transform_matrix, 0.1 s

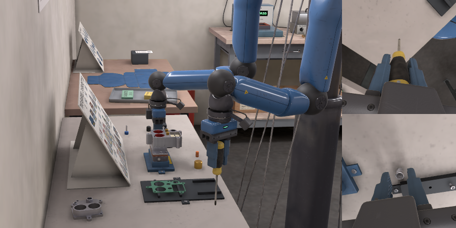R 326 -382 38, 0 0 -100, -31 -95 0, 28. L 420 216 177, 0 0 -100, -98 -20 0, 29. Base. Camera 1160 1408 746, -42 -86 -30, -90 44 2
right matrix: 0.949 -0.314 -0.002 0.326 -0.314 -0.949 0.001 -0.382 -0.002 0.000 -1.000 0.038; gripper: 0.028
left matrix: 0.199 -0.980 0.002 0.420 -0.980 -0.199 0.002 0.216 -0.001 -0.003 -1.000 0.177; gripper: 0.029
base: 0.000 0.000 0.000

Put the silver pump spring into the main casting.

right matrix: 0.949 -0.314 0.000 0.327 -0.314 -0.949 0.000 -0.382 0.000 0.000 -1.000 0.025
left matrix: 0.199 -0.980 0.002 0.420 -0.980 -0.199 0.002 0.216 -0.002 -0.002 -1.000 0.178; gripper: 0.000
